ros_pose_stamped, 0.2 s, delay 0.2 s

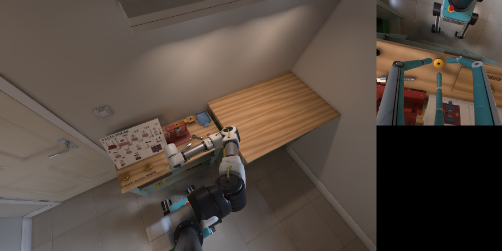R 369 -79 41, 0 0 -100, 31 95 0, 44, tips 0 -29 199, 25 14 199, -25 14 199. Camera 37 -36 1212, 44 -21 -87, -44 -90 0
pose: {position: {x: 0.3687, y: -0.0788, z: 0.0413}, orientation: {x: 0.155, y: 0.988, z: 0.000, w: 0.001}}
gripper: {position: 0.0445}
thumb: {thumb_x: 0.0000, thumb_y: -0.0285, thumb_z: 0.1994}
index: {index_x: 0.0252, index_y: 0.0139, index_z: 0.1992}
middle: {middle_x: -0.0248, middle_y: 0.0143, middle_z: 0.1992}

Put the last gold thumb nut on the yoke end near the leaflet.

pose: {position: {x: 0.3703, y: -0.0805, z: 0.0352}, orientation: {x: 0.155, y: 0.988, z: 0.000, w: 0.001}}
gripper: {position: 0.0444}
thumb: {thumb_x: 0.0000, thumb_y: -0.0280, thumb_z: 0.1993}
index: {index_x: 0.0246, index_y: 0.0134, index_z: 0.1991}
middle: {middle_x: -0.0242, middle_y: 0.0141, middle_z: 0.1992}
